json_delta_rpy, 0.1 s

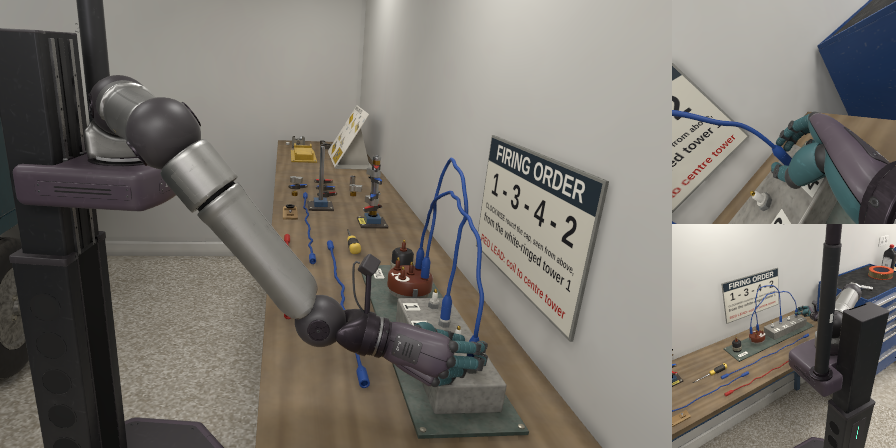R 718 -296 907, 77 56 -30, 60 -80 5, 25, tips 15 27 124, 24 67 126, 7 67 125, -10 40 66, -22 40 59. Base. Camera 524 -989 1329, -3 95 -32, 100 5 5

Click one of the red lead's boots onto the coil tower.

{"arm": {"position": {"x": -0.4, "y": -0.5, "z": -0.9}}}
